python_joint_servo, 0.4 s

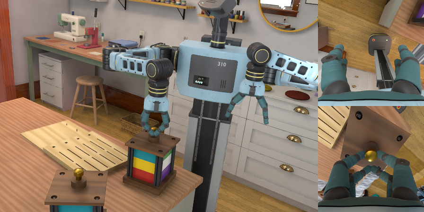R joints 94 34 -85 91 -87 97 131, 501 -129 210, 0 0 -100, -28 96 0, 20, tips 18 -18 131, 19 18 131, -19 6 127, -19 -6 127. L joints 101 53 -76 122 -72 105 -18, 370 168 277, 0 0 -100, 0 -100 0, 112, tips 19 66 131, 19 -66 131, -19 -66 131, -19 66 131. Torso joints 722. Base. Camera 1513 147 712, -90 -24 -36, -28 96 8
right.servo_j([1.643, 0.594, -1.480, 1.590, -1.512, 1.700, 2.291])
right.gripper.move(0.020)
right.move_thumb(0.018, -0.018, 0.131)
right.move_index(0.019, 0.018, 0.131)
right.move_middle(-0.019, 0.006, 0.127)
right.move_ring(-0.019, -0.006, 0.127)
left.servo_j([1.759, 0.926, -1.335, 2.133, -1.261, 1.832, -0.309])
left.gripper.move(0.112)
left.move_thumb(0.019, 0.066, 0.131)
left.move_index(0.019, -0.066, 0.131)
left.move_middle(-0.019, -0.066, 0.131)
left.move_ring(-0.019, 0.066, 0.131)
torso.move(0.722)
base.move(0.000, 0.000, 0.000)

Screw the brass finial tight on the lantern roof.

right.servo_j([1.642, 0.624, -1.482, 1.598, -1.512, 1.695, 2.888])
right.gripper.move(0.005)
right.move_thumb(0.018, -0.001, 0.124)
right.move_index(0.019, -0.008, 0.119)
right.move_middle(-0.019, -0.006, 0.120)
right.move_ring(-0.019, 0.006, 0.120)
left.servo_j([1.759, 0.926, -1.335, 2.131, -1.262, 1.832, -0.312])
